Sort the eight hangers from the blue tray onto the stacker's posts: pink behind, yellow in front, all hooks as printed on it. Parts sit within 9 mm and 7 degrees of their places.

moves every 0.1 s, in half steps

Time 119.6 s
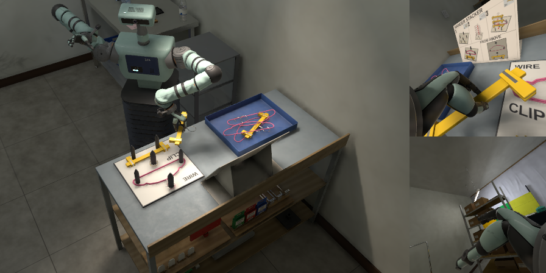C544 R363733642547506412426449457081t513490603i518589604m503590605e309740743 L472845618495597476401499515009t513476604i513446605m506463553e517774649

L428498475500552498500
L426496472500552498500
L426496472500554498500e460494482
L428498473500554498500e461488486
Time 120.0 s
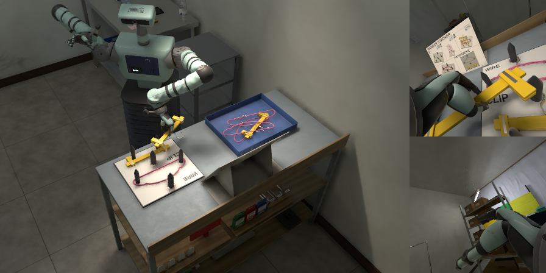C544 R363733642547506412426449457081t513490603i518589604m503590605e308741743 L455845612489597480415501553009t512476604i513446605m506463553e507771644

L428498473498552500500
L428498473498550500500
L430498473498544500500
L435498469500530500500
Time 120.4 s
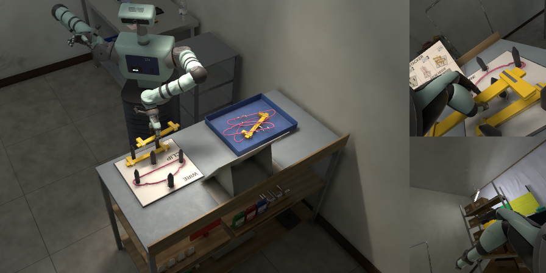C544 R363733642547506412426449457081t513490603i518589604m503590605e309740743 L439845606485598484439503579009t512476604i513446605m506463553e499770641

L439498468500516502500
L445498470
L451498473
L464498480
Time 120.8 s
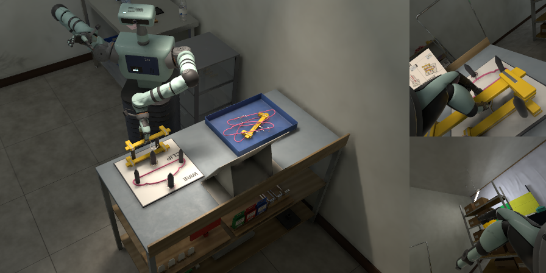C544 R363733642547506412426449457081t513490603i518589604m503590605e309740743 L427846599484598485443503582009t512476604i513446605m506463553e488773638

L477498488
hold
hold
hold
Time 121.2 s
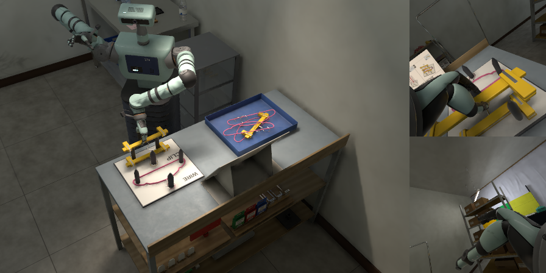C544 R363733642547506412426449457081t513490603i518589604m503590605e308740743 L425846598483597485443503582009t512476604i513446605m506463553e485774638

hold
hold
L504498500
hold
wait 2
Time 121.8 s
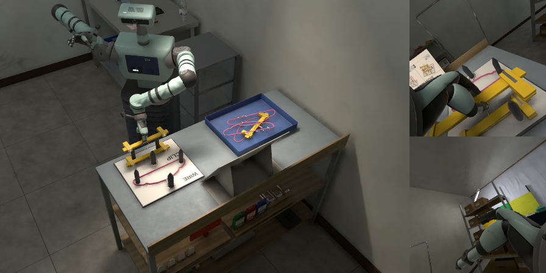C544 R363733642547506412426449457081t513490603i518589604m503590605e308740743 L425846598483597485442502582009t512476604i513446605m506463553e486774638

L504508500502502502500
L506524499504502504500
L506542501
L504556500
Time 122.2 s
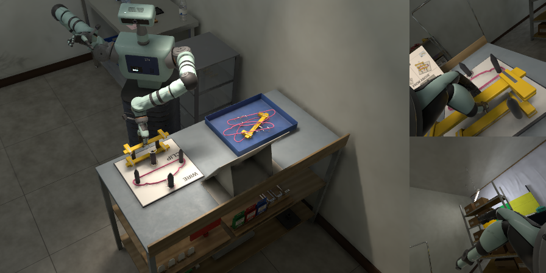C544 R363733642547506412426449457081t513490603i518589604m503590605e308740743 L426852598481597487443500582009t512476604i513446605m506463553e487778637

L502558500e482528494
L500556502e480522496
L502548504e482522496
L502536502e484516496
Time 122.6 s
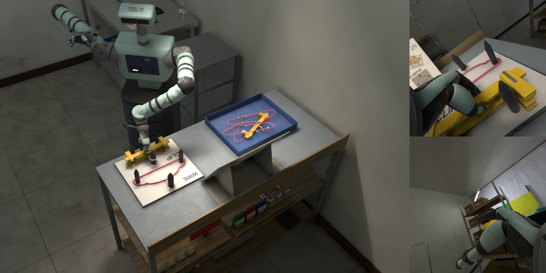C544 R363733642547506412426449457081t513490603i518589604m503590605e308740743 L426865598481597487443500582009t512476604i513446605m506463553e483784636

L502524502e488508499
L502512500
L502504502
hold
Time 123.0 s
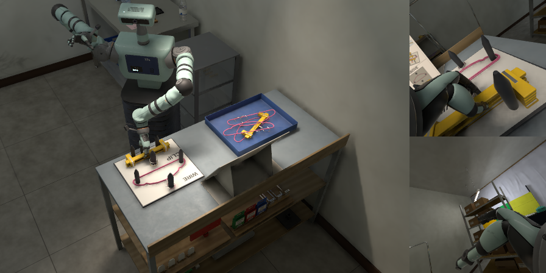C544 R363733642547506412426449457081t513490603i518589604m503590605e308740743 L426869598481597487443500582009t512476604i513446605m506463553e481785636

hold
hold
Lt502483495i502516495
Lt501500500i500501500
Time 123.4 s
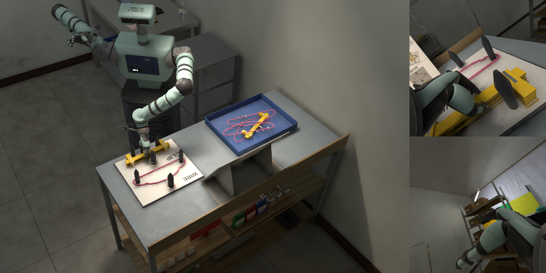C544 R363733642547506412426449457081t513490603i518589604m503590605e308740743 L426869598481597487443500582009t512476604i513446605m506463553e481785636

Lt500501500i500499500
Lt500501500i500499500
Lt500501500i501499500
Lt500502500i501498500
Lt500507500i500493500m500501503
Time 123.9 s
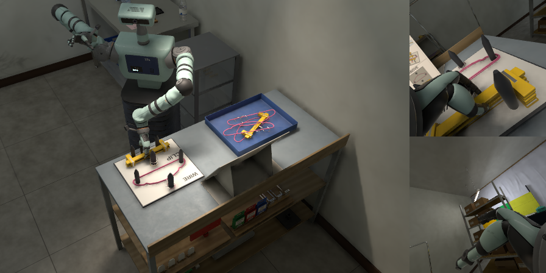C544 R363733642547506412426449457081t513490603i518589604m503590605e308740743 L426869598481597487443500582014t513479604i513443605m506463553e481785636

Lt500506500m500501506
Lt500504500i500497500m500501506
Lt500501500m500500505
L502490502m500499504
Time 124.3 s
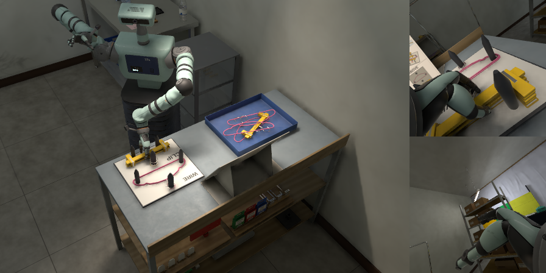C544 R363733642547506412426449457081t513490603i518589604m503590605e308740743 L426869598481597487443500582021t512484604i513437605m506464560e481785636

L502478502
L502458502
L502434500
L502422500
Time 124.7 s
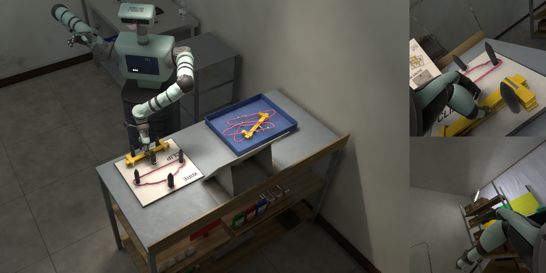C544 R363733642547506412426449457081t513490603i518589604m503590605e308740743 L426860598481597487443500582021t512484604i513438605m506463562e483779636

L502418502
L502428502
L502450500
L500472500
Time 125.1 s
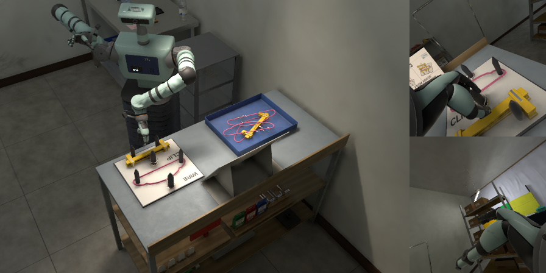C544 R363733642547506412426449457081t513490603i518589604m503590605e308740743 L426846598481597487443500582021t512484604i513438605m506463562e485769639

L502486502
L502494502
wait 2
Li499498500
Lt500506501i499492501
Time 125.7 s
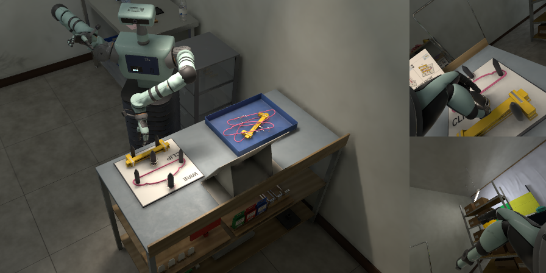C544 R363733642547506412426449457081t513490603i518589604m503590605e309740743 L426844598481597487443500582022t512484604i513437605m506463562e485768639

Lt500515501i499483501
Lt500522500i500478499
Lt500520498i501482497
hold
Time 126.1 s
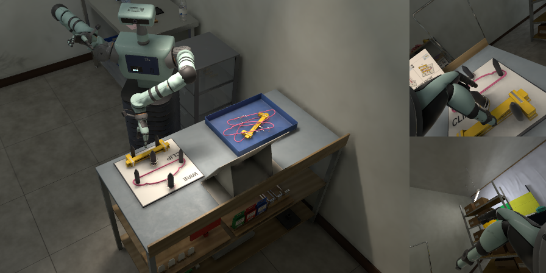C544 R363733642547506412426449457081t513490603i518589604m503590605e309740743 L426845598481597487443500582053t512505605i512415605m506463562e485768639

hold
hold
hold
L517498508502492500500t501496501i500504501
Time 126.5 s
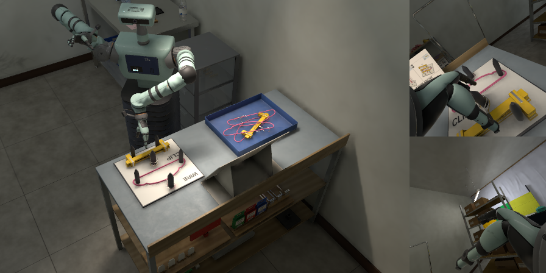C544 R363733642547506412426449457081t513490603i518589604m503590605e309740743 L426845598481597487442500582060t512510603i513411604m506463562e485768639

L537498516502480500500t501492500i500511498
L563500529502466500500t500488495i500516490
L586500539504454500500t500487489i500514487
L602500545504444500500t499489487i500510489
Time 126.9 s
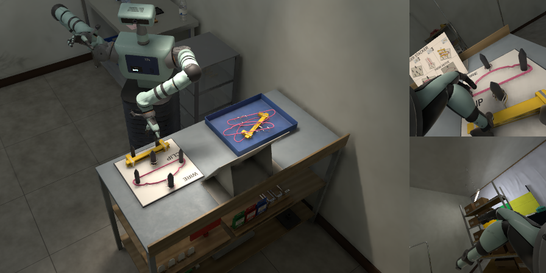C544 R363733642547506412426449457081t513490603i518589604m503590605e308740743 L442845604484597484422498562035t513494597i513430594m506463562e492766640

L608502547504440498500t501490491i501510496
L612502550506440499500t501489495i501510499
L612502550506438501500t501490498i501512500
L610502547506438501500t501489499i501505500
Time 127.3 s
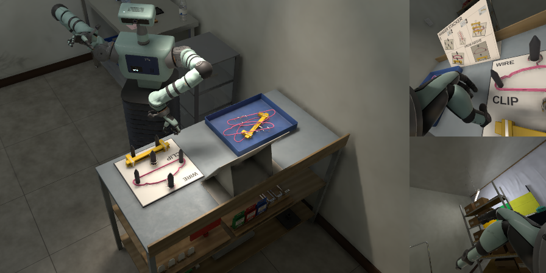C544 R363733642547506412426449457081t513490603i518589604m503590605e308740743 L466846614491598482402495520017t514482591i514443592m506463562e505765645

L610502547506438501500t501492500i501505500
L610502549506440501500
L610502549504440500500t500501500i500503499
L610502549504438500500t499499498i501508497m500500498
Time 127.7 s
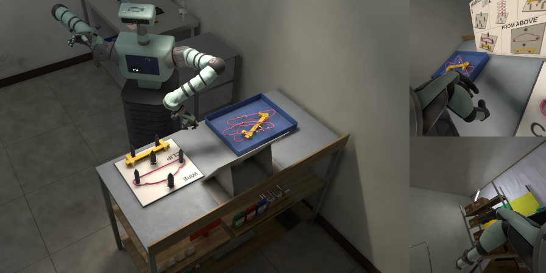C544 R363733642547506412426449457081t513490603i518589604m503590605e308740743 L491847623498598482403494475010t515477591i515446591m506463562e521766654

L610504549504438502500t499500500i500501500m499500500
L607506551504442502500t500497499i500503499
L607510555502446502500t500499501i499496502
L602514561502450502500
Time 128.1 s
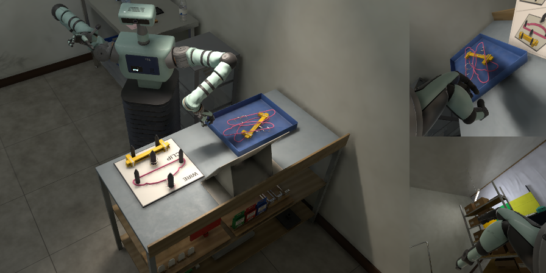C544 R363733642547506412426449457081t513490603i518589604m503590605e308740742 L515849635503599484423492437007t514475590i515448591m505463562e537768670

L600516564502454502500
L598518564500454502500i500499500
L598518564500454502500
L600518563500454502500
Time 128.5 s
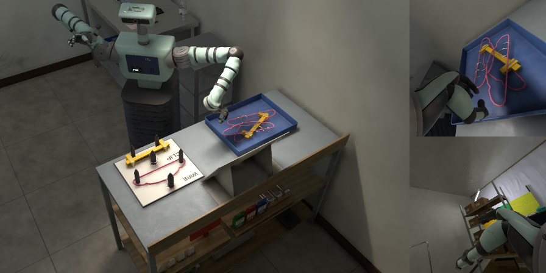C544 R363733642547506412426449457081t513490603i518589604m503590605e308740742 L537854648505599486450490414008t514475591i515446592m505463562e547770688

L598518562500456502500
L598516564500456500500
L596516564500456500500
L594520562500456502500
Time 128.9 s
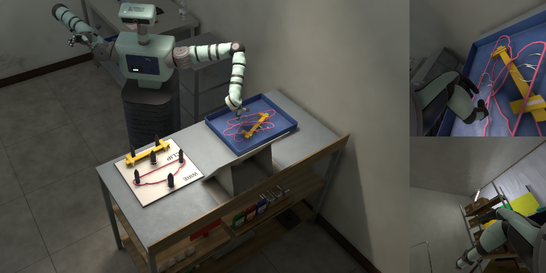C544 R363733642547506412426449457081t513490603i518589604m503590605e309740742 L560858662508599488483490402008t514475591i515446592m505463562e550771702

L587522555498460502500
L566528541498470500500
L545532529500480498500
L523528514500490498500
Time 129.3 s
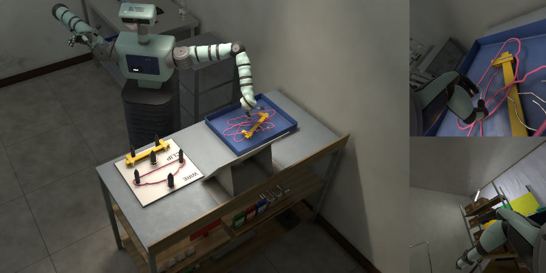C544 R363733642547506412426449457081t513490603i518589604m503590605e309740742 L573866670510599490504489401008t514475591i515446592m505463562e550771702

L505520507
L498508502
hold
hold
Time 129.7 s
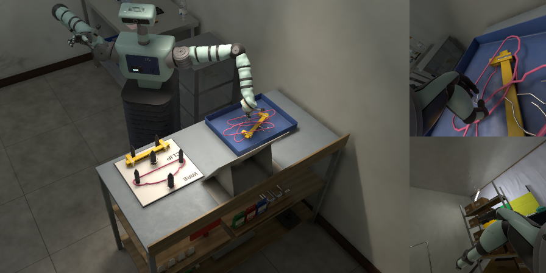C544 R363733642547506412426449457081t513490603i518589604m503590605e309740742 L574868670510599489504489401008t514475591i515446592m505463562e550772700

hold
hold
hold
L496496502
L494496501
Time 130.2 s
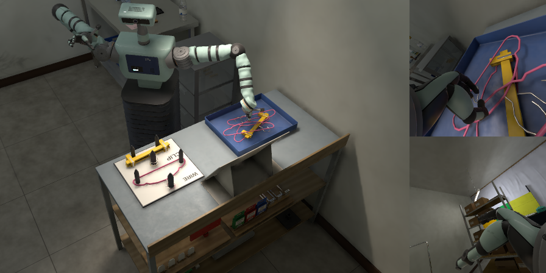C544 R363733642547506412426449457081t513490603i518589604m503590605e309740742 L573868669510599489504489401008t514475591i515446592m505463562e550772700

hold
hold
hold
L500504502498500500500
L500514502
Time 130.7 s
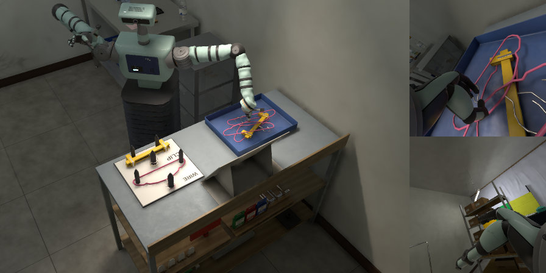C544 R363733642547506412426449457081t513490603i518589604m503590605e309740742 L573869669510599489504488401008t514475591i515446592m505463562e550772699

L500520502498500502500
L502522502
L502518502498500500500
L500510502
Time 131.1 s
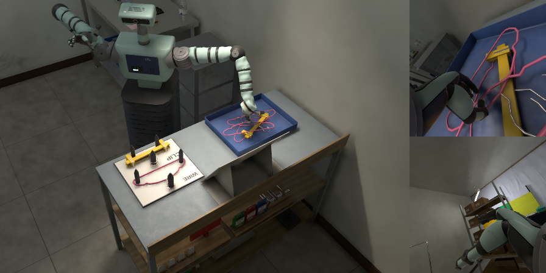C544 R363733642547506412426449457081t513490603i518589604m503590605e309740742 L574874669509599488504488401008t514475591i515446592m505463562e550774695

L498502502
hold
hold
hold
Lt500497500i500503500
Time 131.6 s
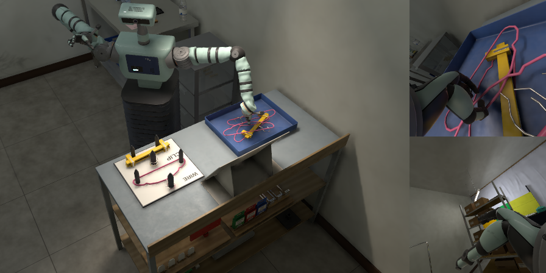C544 R363733642547506412426449457081t513490603i518589604m503590605e309740742 L573875669509599488504487401008t514475591i515446592m505463562e550774695

Lt501495500i501505500
hold
Li500505500
Lt500498500i500505500
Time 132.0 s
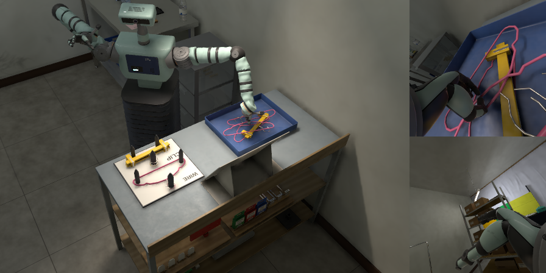C544 R363733642547506412426449457081t513490603i518589604m503590605e309740742 L573875669509599488504487401001t515470591i515452592m505463562e550774695

Lt500498500i500505500
Lt500497499i501505499
Lt500496499
Lt500500499i500502499
Lt500498498i500503498m500500499
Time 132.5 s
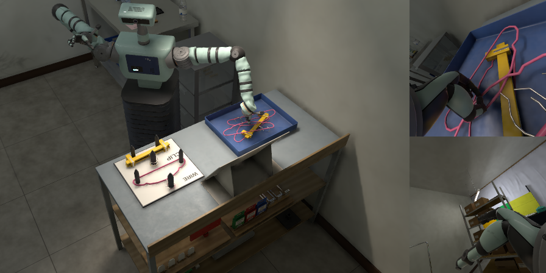C544 R363733642547506412426449457081t513490603i518589604m503590605e309740742 L573875669509599488504487401000t515469590i516455592m505463562e550774695

Lm501500497
Lt501496499i501504498
Lt501496499m500500497
Lt501495498i501505497m500500497
Lt501494498i501506497
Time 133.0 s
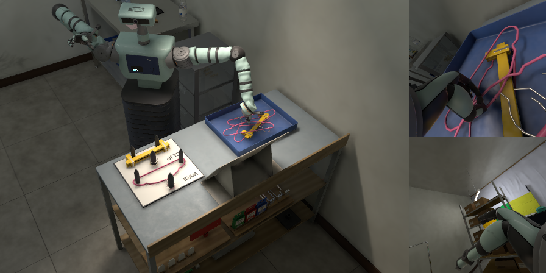C544 R363733642547506412426449457081t513490603i518589604m503590605e309740742 L573875669509599488504487401000t515469590i516456592m505463558e550774695

Lt501494497m500500497
hold
hold
L498494502m500500498
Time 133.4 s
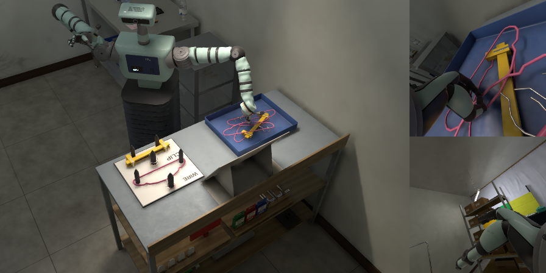C544 R363733642547506412426449457081t513490603i518589604m503590605e309740742 L573875669509599488504487401000t515468590i516456592m505463555e550774695

L498488502
L500476502
L500466502
L498456502
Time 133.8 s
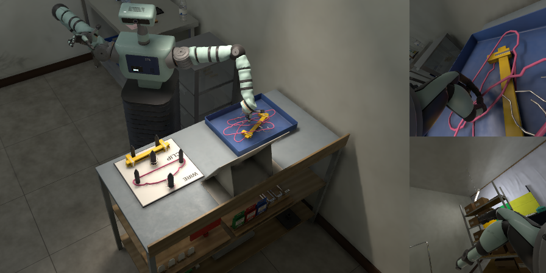C544 R363733642547506412426449457081t513490603i518589604m503590605e309740742 L574871669509599488504487401000t515468590i516457592m505463554e550772699

L498448502
L498442502
L500442502
L500452502
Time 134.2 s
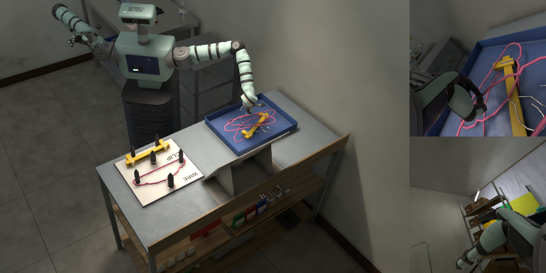C544 R363733642547506412426449457081t513490603i518589604m503590605e309740742 L573859669509599487504487401000t515468590i516457592m505463554e550770707

L500468502
L498482502
hold
hold
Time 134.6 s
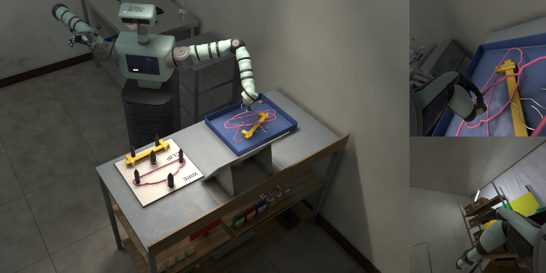C544 R363733642547506412426449457081t513490603i518589604m503590605e309740742 L574855669509599488504487401000t515468590i516457592m505463554e550769709

hold
L492494495500506500500
L483490488500512500500
L470484477500522500500
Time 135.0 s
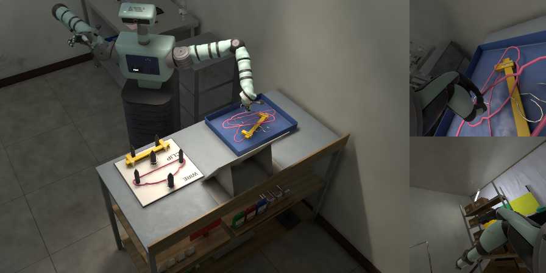C544 R363733642547506412426449457081t513490603i518589604m503590605e309740742 L571854667508599487497487401000t515468590i516457592m505463553e550769709

L461480466502532502500
L450476455504542502500
L441472446504548500500
L437470443502550500500
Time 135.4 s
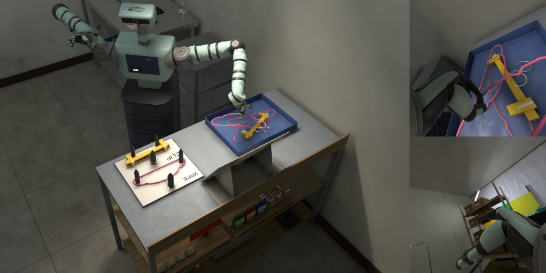C544 R363733642547506412426449457081t513490603i518589604m503590605e309740742 L559849656503599488465490407000t515468590i516457592m505463553e550769705

L437470443502552500500
L437470443504552500500
L437470443504552500500
L438470441502552500500
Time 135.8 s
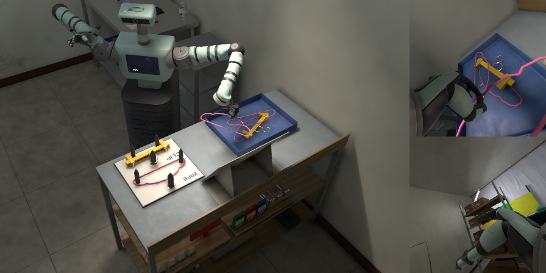C544 R363733642547506412426449457081t513490603i518589604m503590605e309740742 L545843643499600490431492428000t515468590i516457592m505463553e549769697

L436470441502552498500
L436472441502552498500
L438472441502550498500
L436474441502550498500
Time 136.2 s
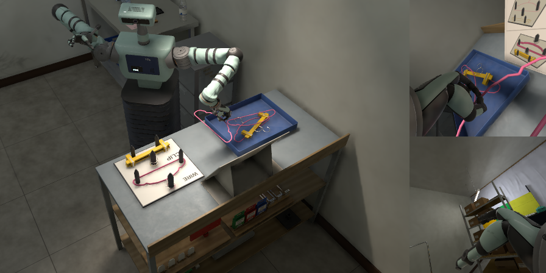C544 R363733642547506412426449457081t513490603i518589604m503590605e309740742 L531837630498600493408495460000t515468590i516457592m505463553e546770686

L432478439502552498500
L428486436502552498500e470496439
L427490432502552498500
L425494430500552496500
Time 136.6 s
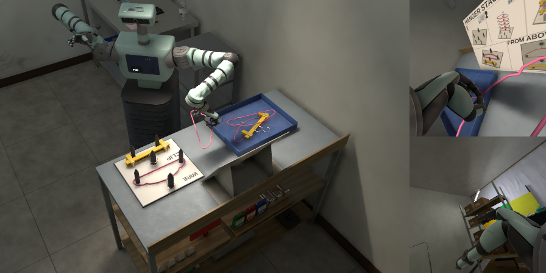C544 R363733642547506412426449457081t513490603i518589604m503590605e309740742 L515835615498600497400498499000t515468590i516457592m505463553e540770672

L423498428498552496500
L421498428498552498500
L421498428500552498500
L423498430500552498500
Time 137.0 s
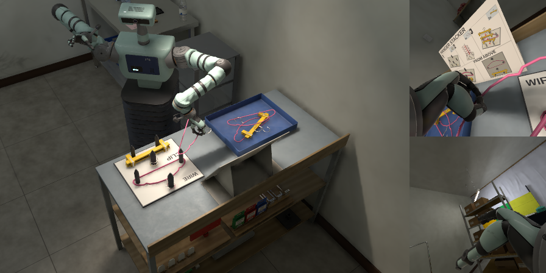C544 R363733642547506412426449457081t513490603i518589604m503590605e309740743 L497835599500600499408500539000t515468590i516457592m505463553e530771659

L423498428498552498500
L421498428496552498500
L423498428496552498500
L425498430496552500500
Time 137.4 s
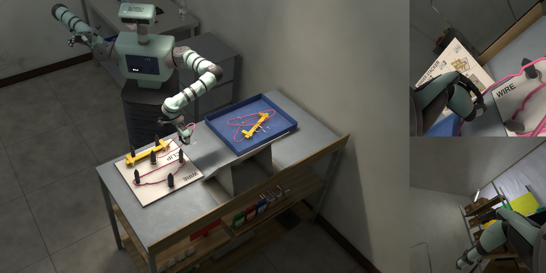C544 R363733642547506412426449457081t513490603i518589604m503590605e309740743 L480836583502600498430503571000t515468590i516457592m505463553e519774650

L425498430496548500500
L430498435496540500500
L436500439496532500500
L443500446496522500500
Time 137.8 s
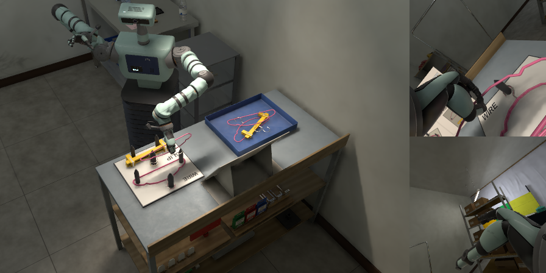C544 R363733642547506412426449457081t513490603i518589604m503590605e309740743 L464836568503600496453505588000t515468590i516457592m505463553e507778643

L451500453498512502500
L460498462
L469498471
L480500480
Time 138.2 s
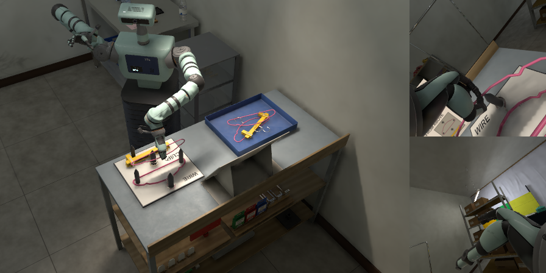C544 R363733642547506412426449457081t513490603i518589604m503590605e309740743 L455836560502600496456504590000t515468590i516457592m505463553e495781638

L489498487
L496498496
hold
hold
